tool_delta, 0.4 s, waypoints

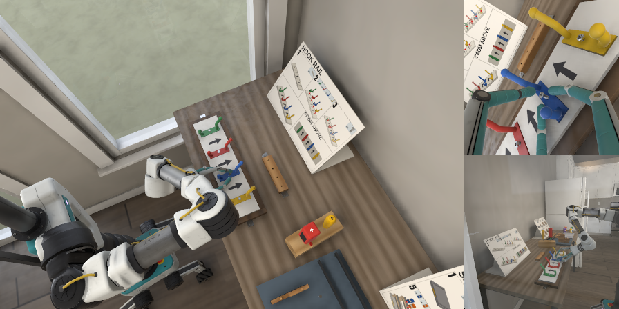R -117 1133 447, 79 53 32, -50 85 -18, 26, tips 0 -18 199, 17 9 199, -18 10 200. Base. Camera 1176, -8 90 42, 100 9 0

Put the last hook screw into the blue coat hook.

R501485492449508527499i500501501m501500500 B500500500
